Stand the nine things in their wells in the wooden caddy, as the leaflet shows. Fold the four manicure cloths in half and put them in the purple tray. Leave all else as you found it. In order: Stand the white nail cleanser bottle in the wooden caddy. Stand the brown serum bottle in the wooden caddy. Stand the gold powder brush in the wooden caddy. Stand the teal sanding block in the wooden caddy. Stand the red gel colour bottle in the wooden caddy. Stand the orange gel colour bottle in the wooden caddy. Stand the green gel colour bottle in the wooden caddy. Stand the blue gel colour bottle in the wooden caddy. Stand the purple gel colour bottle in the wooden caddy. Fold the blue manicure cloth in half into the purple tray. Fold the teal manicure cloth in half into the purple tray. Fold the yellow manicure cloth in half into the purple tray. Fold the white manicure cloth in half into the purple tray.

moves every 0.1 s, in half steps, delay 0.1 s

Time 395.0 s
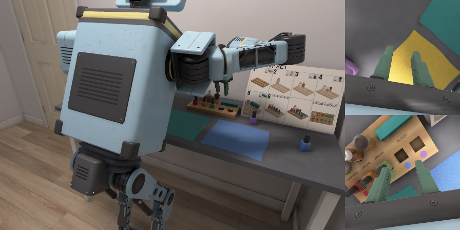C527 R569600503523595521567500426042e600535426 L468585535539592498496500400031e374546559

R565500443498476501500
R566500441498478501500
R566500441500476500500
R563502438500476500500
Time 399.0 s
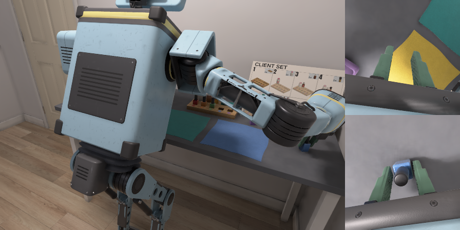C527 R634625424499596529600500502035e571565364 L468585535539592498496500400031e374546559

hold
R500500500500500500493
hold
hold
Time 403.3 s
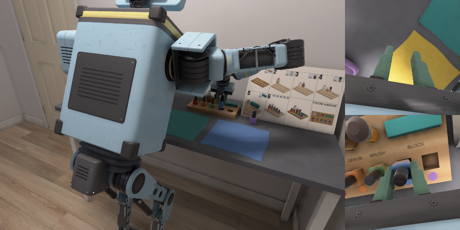C527 R567617511513595527589500455026e600538436 L468585535539592498495500400031e374546559

hold
R500500500
R502504499
R502506499
R502508499
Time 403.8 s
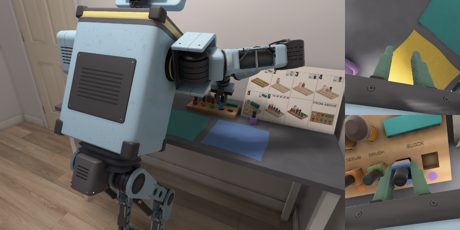C527 R567618511513596526589500455026e600538436 L468585535539592498496500400031e374546559

R500510500
R500510500e498498508
R500510500e497492510
R500510500e497490510
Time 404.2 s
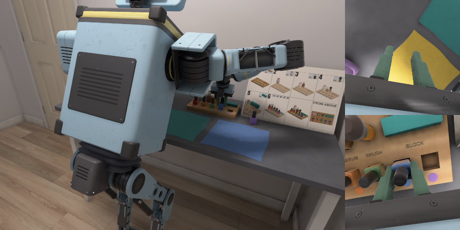C527 R567619511513596526589500455026e600538437 L468585535539592498496500400031e374546559

R501510498
R500508500
R500506500
R500504500
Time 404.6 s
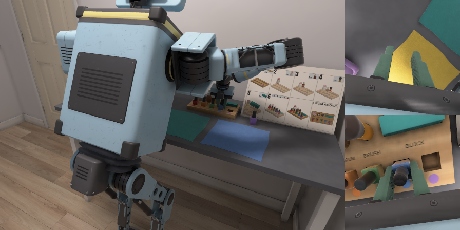C527 R567622511513596526589500455026e600537438 L468585535539592498496500400031e374546559

R500502500
hold
hold
R500500500500500500510
hold
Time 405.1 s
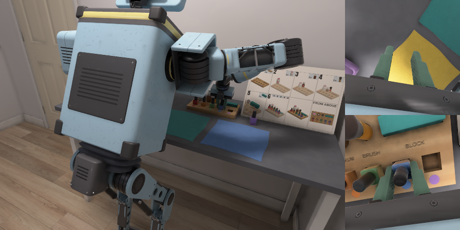C527 R567622511513596527589500455026e600537438 L468585535539592498496500400031e374546559

R500498500
hold
hold
hold
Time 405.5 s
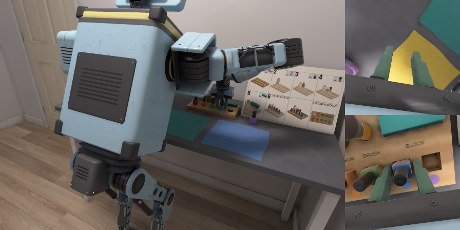C527 R567622511513596527589500455036e600537438 L468585535539592498496500400031e374546559

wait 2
R499480498
R497458495
R498436491
R502424486500498500500
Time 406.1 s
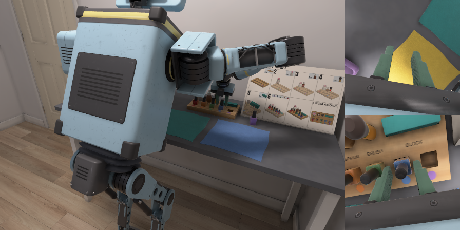C527 R567614510513595527589500455036e600534435 L468585535539592498496500400031e374546559

R516432471500490500500
R535452456498482499500
R548478445498478499500
R554496440500474500500
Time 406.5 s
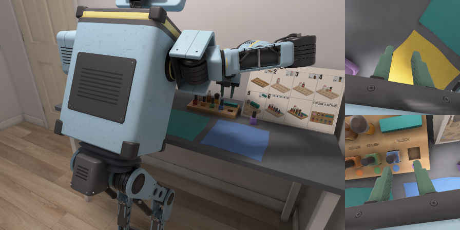C527 R574602501510596528594500465036e600534417 L468585535539592498495500400031e374546559

R558504439500472500500
R558506439500474500500
R558506439500476500500
R558510439500476500500
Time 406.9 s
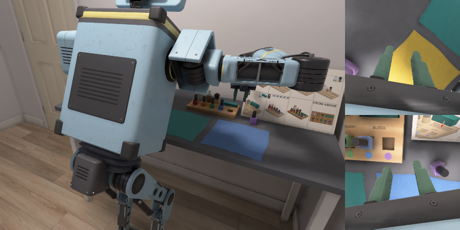C527 R585603489505595529598501482036e597543399 L468585535539592498495500400031e374546559

R560518442501482498500e467544433
R557524445501490498500
R543524456
R529518471
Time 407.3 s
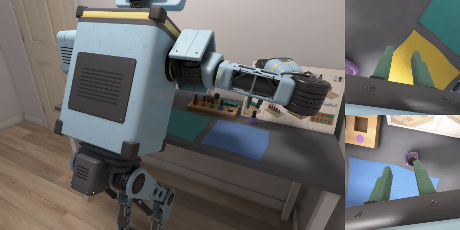C527 R597608476502595530600501493036e589554384 L468585535539592498495500400031e374546559

R514510485
hold
hold
hold
R501510504500500500506
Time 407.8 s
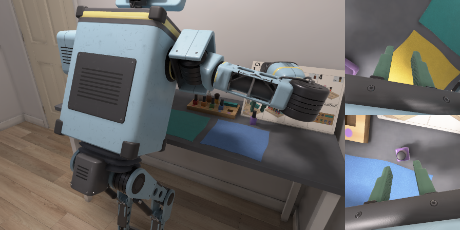C527 R600609473502595530600500493036e587557380 L468585535539592498496500400031e374546559

R501522511500502500500
R502532515
R502540517500502500500
R500544515500502500500
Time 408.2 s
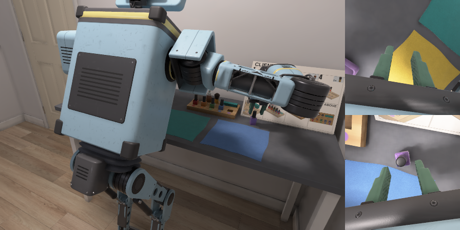C527 R600616476502595530600500492042e589554384 L468585535539592498496500400031e374546559

R501544513
R500536508
R501524504
R499512502
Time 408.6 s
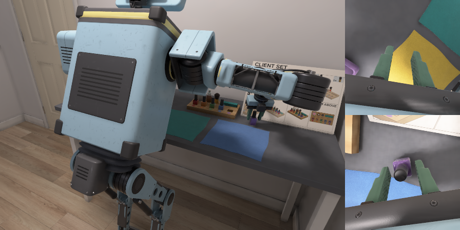C527 R601624478502596530600500492042e591552387 L468585535539592498496500400031e374546559

hold
hold
hold
R500500500500500500493
hold
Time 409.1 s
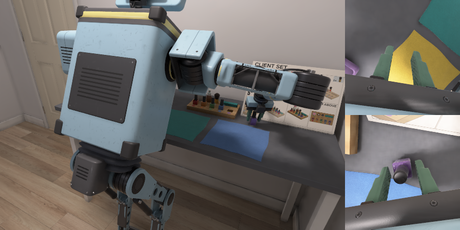C527 R600624478503595530600500492041e592552388 L468585535539592498496500400031e374546559

R500500500500500500493
hold
R500500500500500500493
hold
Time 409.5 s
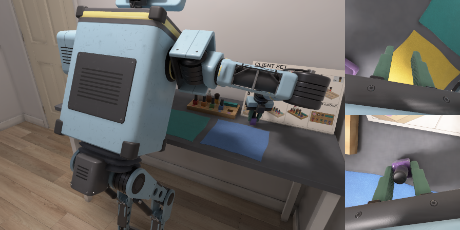C527 R601624478503595530600500492026e592552388 L468585535539592498496500400031e374546559

hold
hold
R500500500500500500493
R500500500500500500504
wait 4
R499486502
R499470502
R497454503500502500500
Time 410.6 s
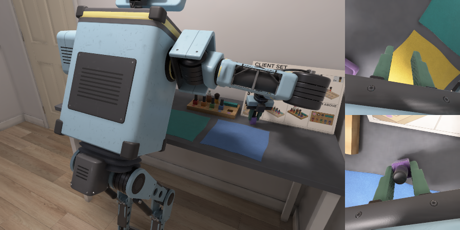C527 R601622478503595530600500492026e591553387 L468585535539592498496500400031e374546559

R492448506500504500500
R482454520500510500500
R470470533498516501500
R466486540498520499500
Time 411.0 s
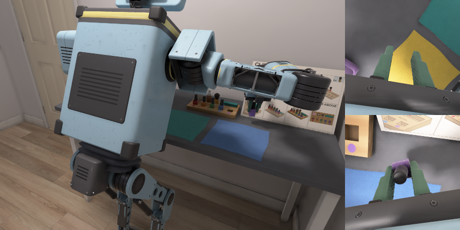C527 R597612483505596529599500484026e593550390 L468585535539592498496500400031e374546559

R463496544500524500500
R463498546502524501500
R463500544500524500500
R463502544499522502500e518468569
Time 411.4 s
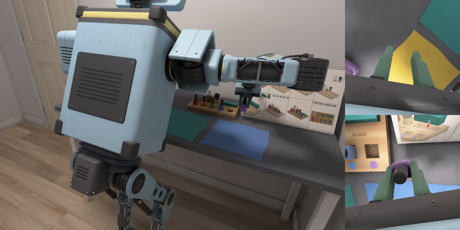C527 R589611493510596528594500466026e598542404 L468585535539592498496500400031e374546559

R463506544499520502500e515476573
R464514542500516500500
R467520539502510501500
R474524528
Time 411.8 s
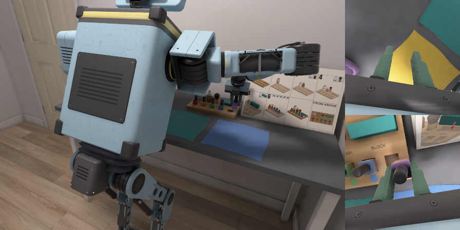C527 R581613501513596526590500456026e600538416 L468585535539592498496500400031e374546559

R483518518
R492510508500500500500
hold
hold
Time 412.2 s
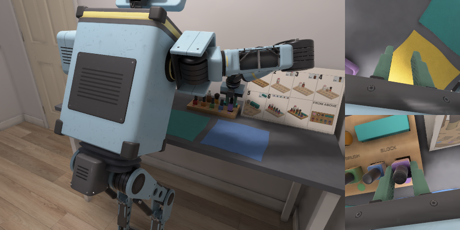C527 R578617504513596527589500455026e600536424 L468585535539592498496500400031e374546559

R502500501
R503504503
R501506502
R501508502
R500510500
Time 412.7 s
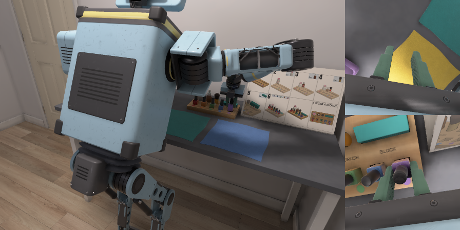C527 R579618505513596527589500455026e600536425 L468585535539592498496500400031e374546559

R500510500
R501514498
R501518498
R501522498
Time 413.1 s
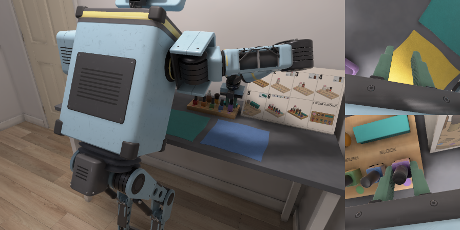C527 R579618505513595528589500455026e600536425 L468585534539592498495500400031e374546559

R502524501
R502522501
hold
R502514501
